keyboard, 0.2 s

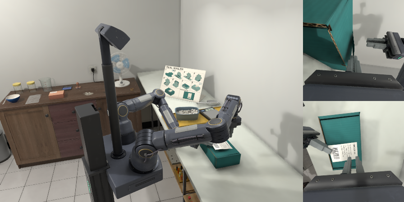R 422 782 1145, 0 100 0, 98 0 21, 12. L 323 840 1149, 88 8 -47, 7 -100 -4, 0. Base. Camera 935, -2 43 90, 100 4 0

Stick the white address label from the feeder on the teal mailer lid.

R> d1 f29 w5 L> f2
